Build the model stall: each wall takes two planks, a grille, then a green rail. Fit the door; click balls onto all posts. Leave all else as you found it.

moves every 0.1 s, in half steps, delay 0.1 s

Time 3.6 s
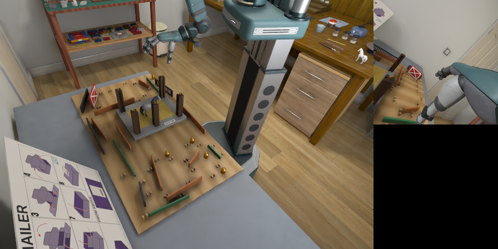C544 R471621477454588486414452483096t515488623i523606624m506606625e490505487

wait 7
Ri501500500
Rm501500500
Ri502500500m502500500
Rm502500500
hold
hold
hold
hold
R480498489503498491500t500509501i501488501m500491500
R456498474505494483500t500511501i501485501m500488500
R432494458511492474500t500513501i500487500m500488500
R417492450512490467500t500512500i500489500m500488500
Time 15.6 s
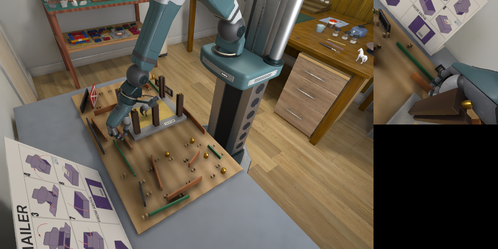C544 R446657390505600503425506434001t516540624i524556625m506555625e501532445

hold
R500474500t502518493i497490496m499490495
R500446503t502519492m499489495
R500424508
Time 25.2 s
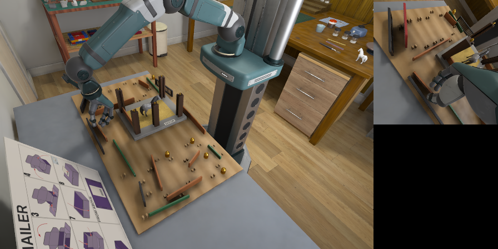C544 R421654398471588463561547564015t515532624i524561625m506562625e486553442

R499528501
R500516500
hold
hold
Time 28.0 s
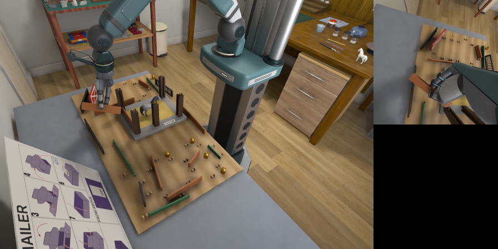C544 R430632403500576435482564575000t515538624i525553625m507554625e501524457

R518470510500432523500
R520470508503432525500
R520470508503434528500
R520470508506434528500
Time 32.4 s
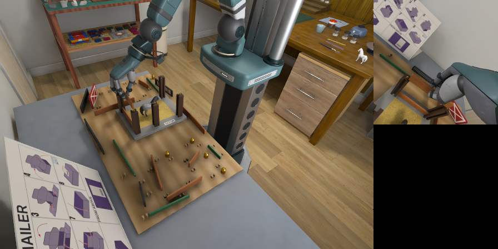C544 R448626411496600494417493445000t515538624i525553626m506554625e521510468

R503512497
R506512497
R501508496
R497506494
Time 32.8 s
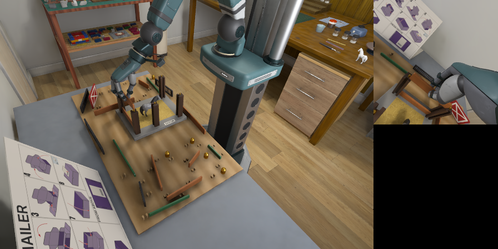C544 R449628410496600493417493445000t515538624i525553626m506554625e519511467

R497508497
R499510501
hold
hold
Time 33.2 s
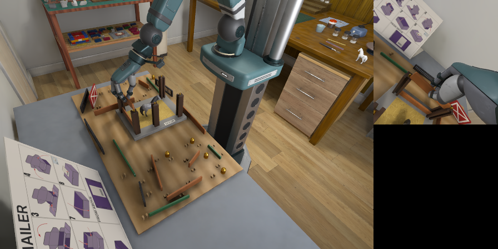C544 R448629410496600493416493445000t515538624i525553626m506554625e519512466

hold
R499486501
R499470501
R500462500
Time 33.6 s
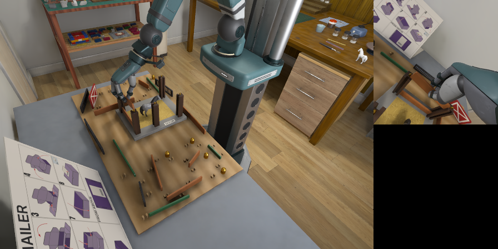C544 R448628410496600493417493445000t515538624i525553626m506554625e519511466

R499464501
R499478501
hold
hold
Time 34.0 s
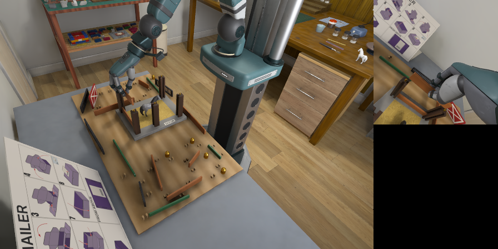C544 R448622410496600493417493445000t515538624i525553626m506554625e523509469

R500500500
R500502500
R499512501497500503500
R499522501496500504500
R499522501
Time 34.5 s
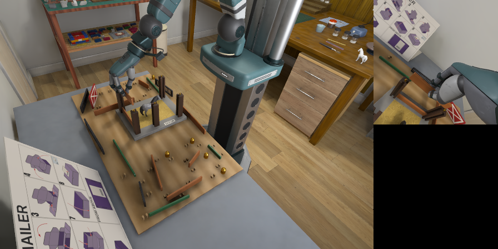C544 R448622410495600493417492445000t515538624i525553626m506554625e523509469

R499514501499500501500
R500512500
R500512500
R499512504
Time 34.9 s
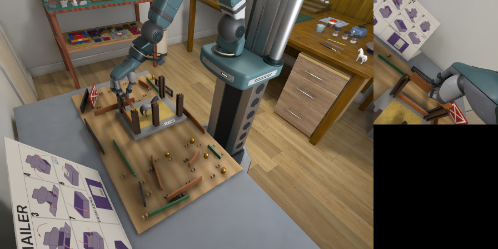C544 R448626411494599492417490446000t515538624i525553626m506554625e520511467

R497508509501500501500
R496506504
R494506500t502519492i496489495m500491495
R497508500
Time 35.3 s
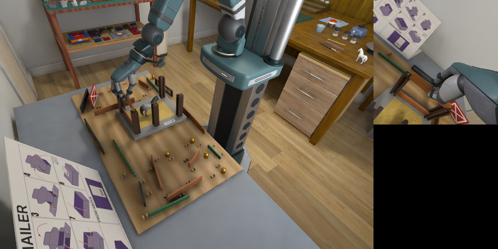C544 R447628411493599492417490446000t516538624i525553626m506554625e519511467

R501508499
hold
hold
hold
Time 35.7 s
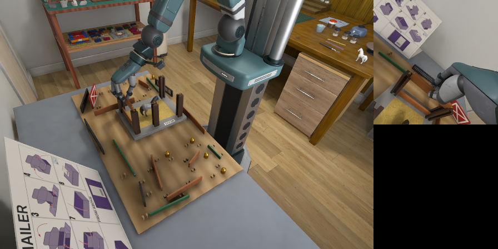C544 R447629411493599492417490445000t515538624i523553625m507554625e518512466

R501512501
R503526500499502499500
R501536499
R501542499500500500500
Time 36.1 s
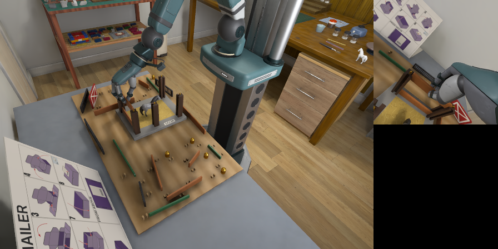C544 R448632411494599492416490446000t515538624i523553625m507554625e517513465

R500550500
R500554500
R500546500
R500534500
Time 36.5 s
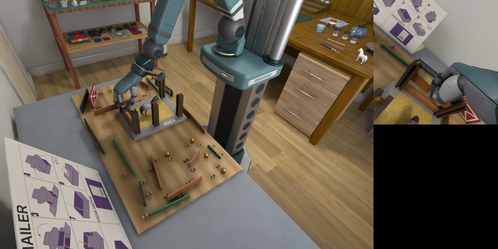C544 R448642411494599492417490446000t515538624i523553625m507554625e510517460

R501520501
R500512500t501515495i499492497m499494497
Rt500505498i500497499m500498499
Rt500499500i500501500m500501500
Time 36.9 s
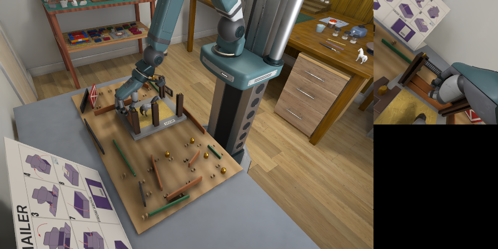C544 R448647411494599492417490446000t515538624i523553625m507554625e507520458

Rt500497500i499503500m500503500
Rt500496500i499505500m500505500
hold
Rt500498500i500505500m500503500
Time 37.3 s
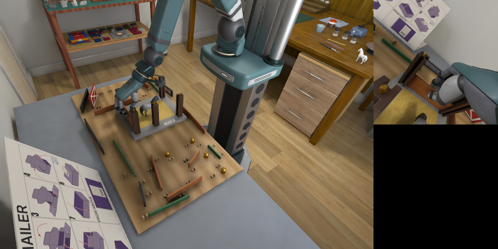C544 R448647411494599492417490446007t515535624i523556626m507557625e507520458

R500500500m500502500
hold
Ri501501500
hold
